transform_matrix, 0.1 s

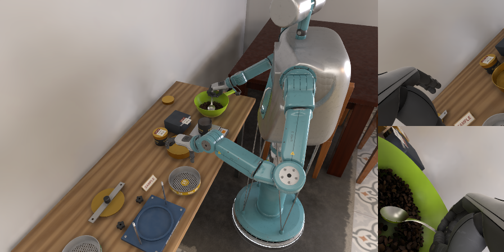R 439 -351 67, 43 -11 -90, 88 28 39, 0, tips 18 38 106, 18 55 110, 5 34 96. L 452 329 248, 28 -10 -95, -90 32 -30, 96, tips 15 12 123, 21 -106 124, 4 -106 125. Base. Camera 189 1081 1076, 21 -73 -65, -97 -23 -6
right matrix: -0.205 0.879 0.431 0.439 0.954 0.277 -0.112 -0.351 -0.218 0.389 -0.895 0.067; gripper: 0.000; thumb: 0.018 0.038 0.106; index: 0.018 0.055 0.110; middle: 0.005 0.034 0.096
left matrix: -0.337 -0.899 0.281 0.452 -0.942 0.321 -0.100 0.329 0.000 -0.298 -0.954 0.248; gripper: 0.096; thumb: 0.015 0.012 0.123; index: 0.021 -0.106 0.124; middle: 0.004 -0.106 0.125
base: 0.000 0.000 0.000

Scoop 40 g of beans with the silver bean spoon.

right thumb: 0.018 0.039 0.105; index: 0.019 0.053 0.109; middle: 0.005 0.034 0.097
